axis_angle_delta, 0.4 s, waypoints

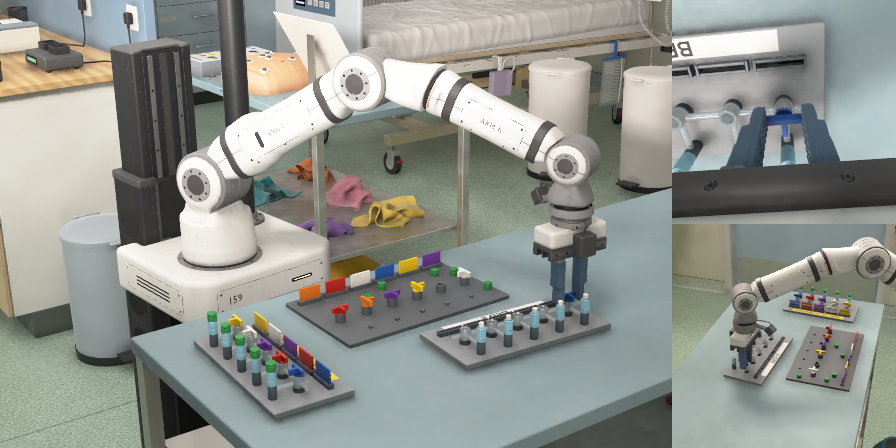R 716 241 910, 2 0 -100, 19 98 0, 29. Base. Camera 1713 -1031 1604, -74 59 -34, 63 77 -3

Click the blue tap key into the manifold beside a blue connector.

position: 0.0 0.0 0.1; rotation: -0.42 0.91 -0.01 0.3; gripper: 4.4
base: 0.1 0.0 0.0
